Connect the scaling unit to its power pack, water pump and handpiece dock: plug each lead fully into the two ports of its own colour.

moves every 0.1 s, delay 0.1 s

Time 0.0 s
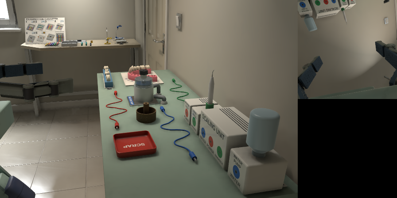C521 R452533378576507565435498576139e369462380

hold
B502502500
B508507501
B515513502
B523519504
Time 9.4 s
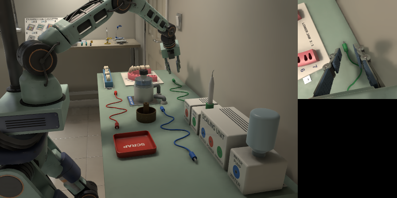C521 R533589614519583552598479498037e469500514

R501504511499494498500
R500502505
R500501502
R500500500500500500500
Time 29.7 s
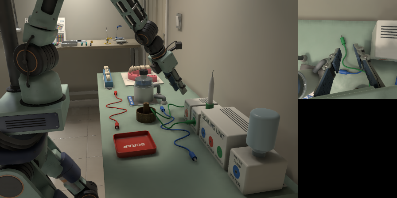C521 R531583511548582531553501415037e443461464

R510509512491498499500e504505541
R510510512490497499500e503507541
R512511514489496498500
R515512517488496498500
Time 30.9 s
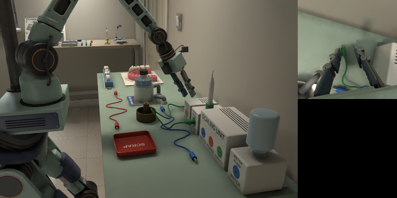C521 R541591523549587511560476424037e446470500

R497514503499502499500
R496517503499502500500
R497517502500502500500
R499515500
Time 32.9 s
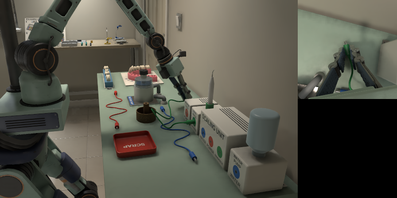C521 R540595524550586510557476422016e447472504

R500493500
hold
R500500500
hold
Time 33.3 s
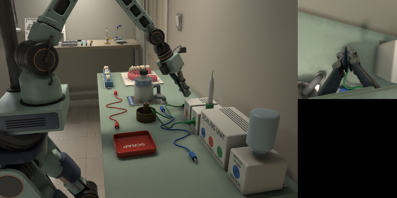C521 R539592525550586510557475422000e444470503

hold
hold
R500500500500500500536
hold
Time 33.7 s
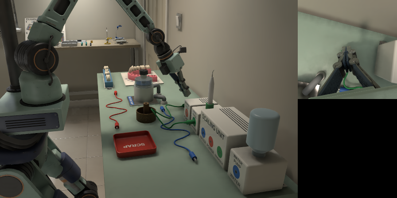C521 R540592525550586510557475422000e444471503

hold
hold
hold
hold
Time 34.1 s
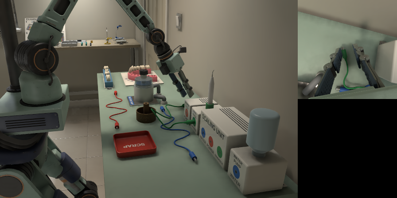C521 R540592525550586510557475422037e444470503

R499501500
R497505500503499500500
R495510499505499500494
R494513498507499500500
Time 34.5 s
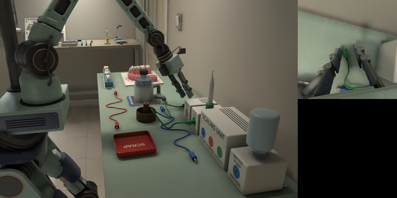C521 R539593525550586511558477422037e445470502

R493515500508498501500
R496513499
R498513500502499500500
R498514502
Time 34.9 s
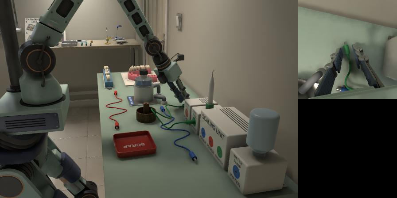C521 R537599523549585519559484421031e453470491

R499514499
R500510499
R500509500500500501470
hold
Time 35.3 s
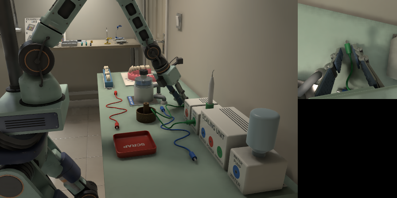C521 R536603524550584521559484421030e457472489

hold
hold
hold
hold
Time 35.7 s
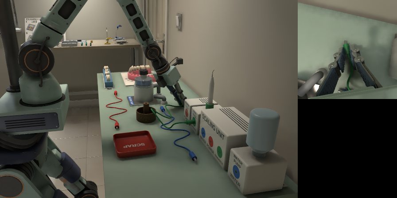C521 R536603525549584522560485421015e457472488

R502506496
R502501496
R502494496
R501481499
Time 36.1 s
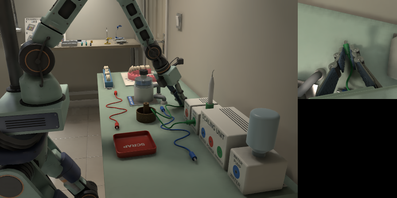C521 R536603524549585520559485421015e457472489

R501472500
R500477501
R501486501
R501493500
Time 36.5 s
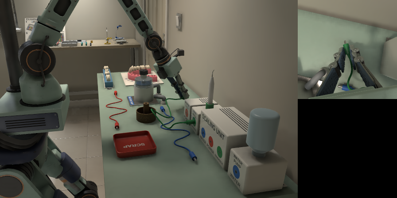C521 R536594524549585520560485421015e450468489

hold
hold
R500500500
R497497497501501500500
R493492493503502500500
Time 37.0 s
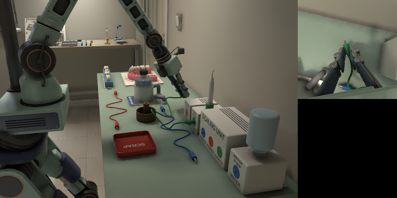C521 R537592524549585520560485421015e449467489

R487484486506502501500
R482479481508503502500
R483480479509503502500
R487484481508503502500
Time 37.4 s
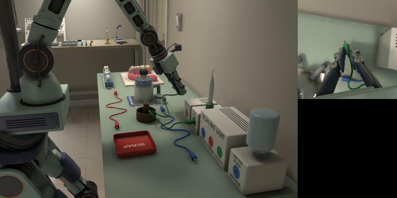C521 R531586518549583525556491418015e444462477

R489486482508503502500e487494464
R489487481507502502500
R492491479507502502500
R496494477507503502500
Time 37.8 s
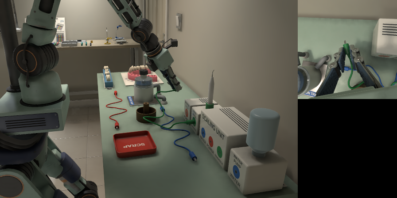C521 R526581511549582531553501415015e438459461

R497494477507503501500e493502468
R497496468509503502500e492504464
R500499457511504503500e492509457
R502500449513504503500e492512454
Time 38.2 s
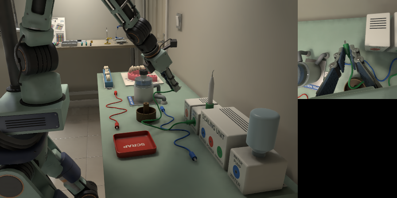C521 R524578498548579538549512414015e435460447

R502501447513504503500e492512460
R501502447512505504500e494512467
R501502446512505505500e495512470
R501502447512505505500
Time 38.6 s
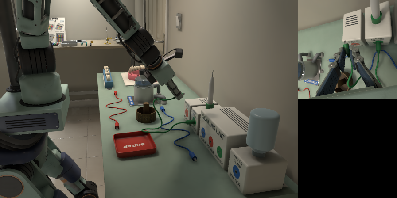C521 R524578479547573549544529415015e431465429

R502502448512504505500
R502502447512504505500
R501502448512504506500
R501502447512504506500
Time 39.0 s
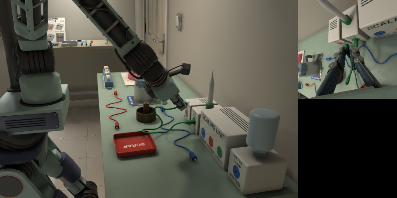C521 R525578452545566561535550420015e431472416

R502503448512504506500
R504507450512503505500
R506512454511503505500
R511520458511503506500
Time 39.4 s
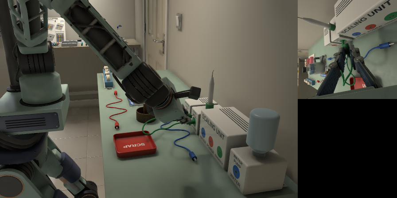C521 R525579432543558569526565429015e433484404

R515527463512503506500
R516530469511503506500
R515528474509503505500
R512522481506502504500
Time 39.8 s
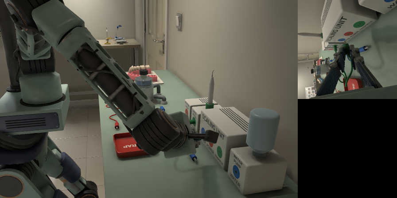C521 R531590412540548578516580443015e442505393

R508514489504501502500
R504507494
R502502498500501500500
hold
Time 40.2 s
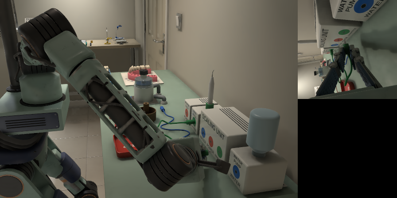C521 R534597406539544581512585448015e447517390

hold
R501500500
R504501501
R508501503
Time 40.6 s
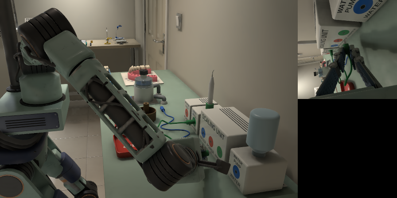C521 R535597406540544580512585448015e447517390

R510501503
R510501502
R509501502
R508500502
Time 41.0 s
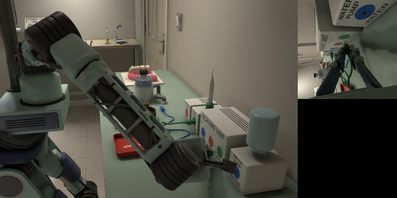C521 R539597407540544581512585448015e449519391

R506499501
R505499500501500500500
R504500500504500501500
R505501500507501501500
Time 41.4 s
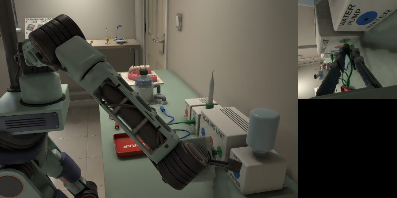C521 R541597408539544581512585449015e451521391

R505502500509501501500
R506502500509501501500
R506502500509501501500
R506501500508502501500
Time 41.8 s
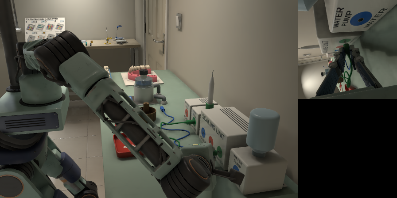C521 R541598407538535586510591459015e453529390

R506500500503502500500
R506499500498502499500
R506499500497502499500
hold
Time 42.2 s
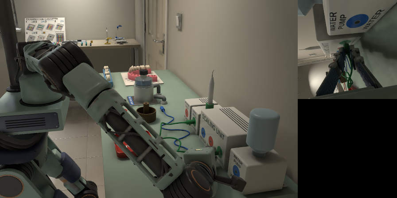C521 R542598408538530588509593465015e454533390

hold
R506500500
R507499500
R510499501500503499500
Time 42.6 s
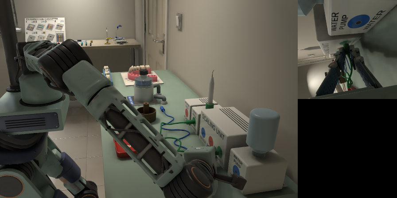C521 R542598408538531587509592463015e454533390

R512499501
R514499501
R514500501500503498500
R515500501
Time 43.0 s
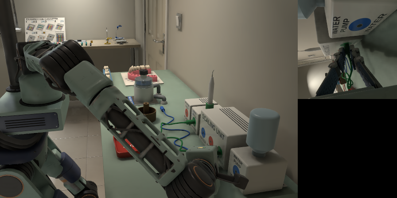C521 R544598408538531587509593463015e455533391

R516500501500504498500
hold
R515500501
R510500501500503498500
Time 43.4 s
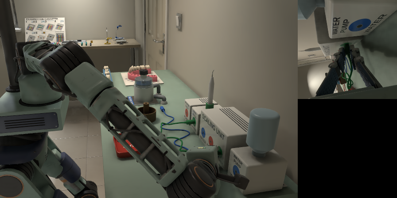C521 R544598408538531587509593463015e456534391

R504500500499502499500
R500500500
R497501500500501500500
R496501499
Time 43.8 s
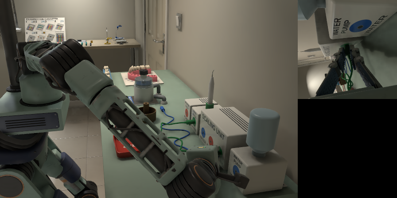C521 R544598408539531587509592462015e455532390

R496501499500499500500
hold
hold
R496501499500499501511
hold
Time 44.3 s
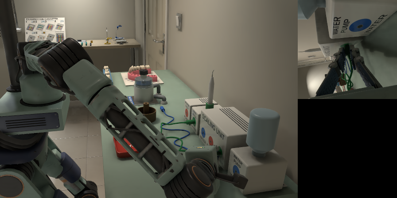C521 R544598408540531586510592463015e454532390

hold
hold
R499498498
R498495494
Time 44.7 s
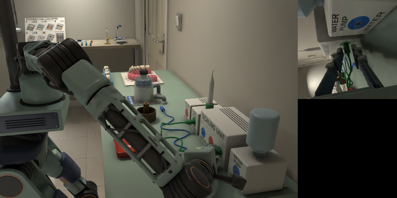C521 R543598407539531587509592463026e454532390

R496492489
R495489484
R494489486499500501500
R495492492497501503500
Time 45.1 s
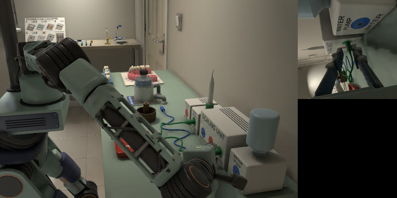C521 R542595403539531587509592463026e453532390

R496493498495503507500
R496492500493504510500
R495490501491505512500
R494490502489506514500
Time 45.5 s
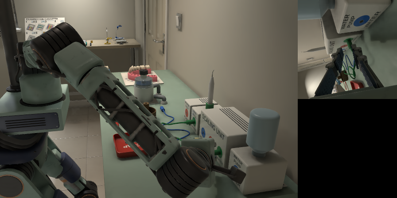C521 R540591401539541583499590456026e451522391

R494489502488508514500
R494489502488508514500
R494489501489509513500
R495489502489509513500
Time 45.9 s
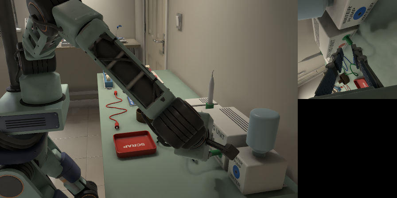C521 R537587402537561570475579444026e450501399

R494490503488509512500
R495492505487510512500
R496494507488511511500
R497497509488511510500
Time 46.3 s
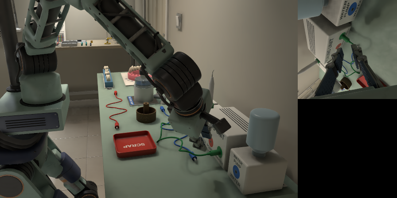C521 R535583404534579552453562437026e449485412

R498499510487512510500
R498500512487512509500
R498500512488512508500
R498500512487512508500
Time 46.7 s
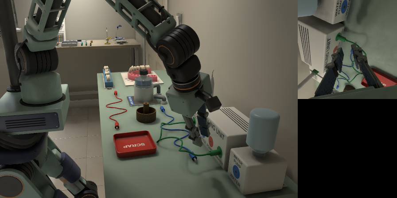C521 R534582408529591530434542438026e450474427

R498500512487513508506
R498500512486513507500
R498501511486513505500
R499502511486513504500
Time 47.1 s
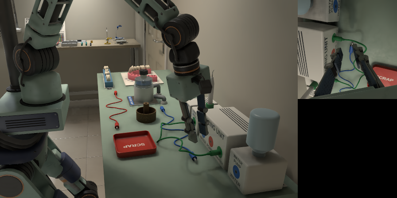C521 R533582414523597507419523446032e451468443

R499504510486514504500
R499506509486514503500
R498508508486513502500
R499509508485513502500
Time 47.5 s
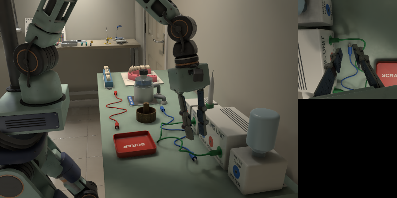C521 R532584418516597483408509461032e454467458

R499509507486513501500e514510534
R500508506487511500500e512510531
R499505504490508500500
R500503503493505499500
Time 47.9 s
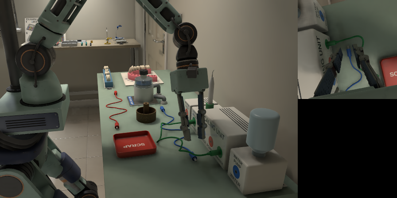C521 R532588421510592462403501477032e460471472

R500502501496503499500
R499501501
hold
hold
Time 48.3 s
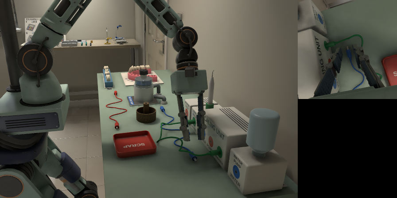C521 R532589422509589455402501482032e461473478

hold
R500504501500500500496
R500510503
R500517507500500501500
R501521508
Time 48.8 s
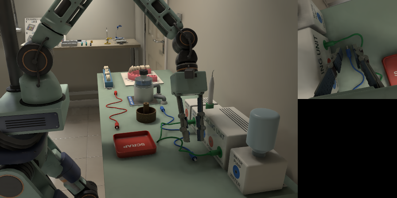C521 R532591423508589455402500482028e462474478

R501522507
R500520504
R500516502
R499514500
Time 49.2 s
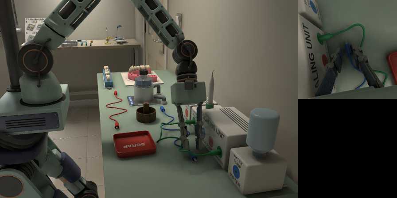C521 R532600426508589455402500482028e467478481

R500511500
R500507500
R500503500
hold
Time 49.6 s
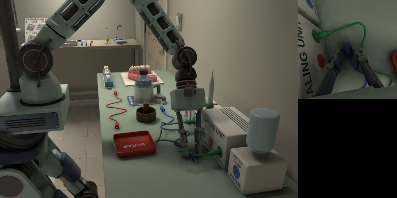C521 R532604426508589455402500482028e469481481

R499503500500500501473
hold
hold
hold
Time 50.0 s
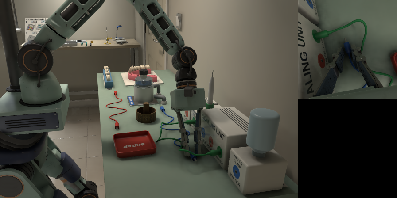C521 R532604426508589455402500482017e469481482

hold
hold
hold
R499497499
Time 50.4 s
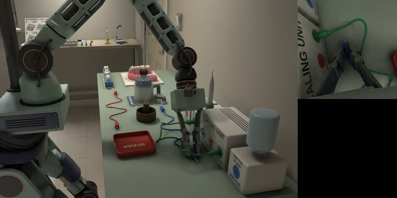C521 R532604426508589455402500482015e469481482

R499491499
R500480499
R500474500
R501477500
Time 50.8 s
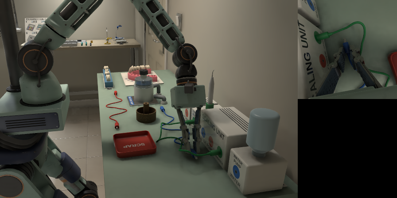C521 R532600426507589455402499482015e467478481

R500486500500500500500
R500493500
hold
hold
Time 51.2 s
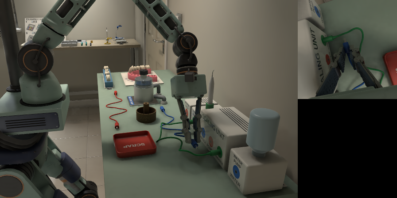C521 R532593426508589455402500482015e463475480

hold
R500500501501498500500
R500500502501496501500
R499500503502492501500
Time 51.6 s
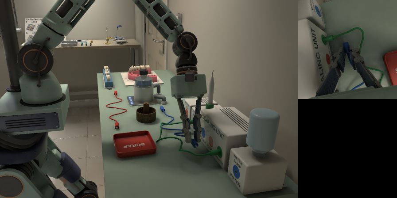C521 R532593426508589456402499480015e463475480

R499501504504488502500
R498501505505484502500
R499501506505482502500
R498502507504481502500
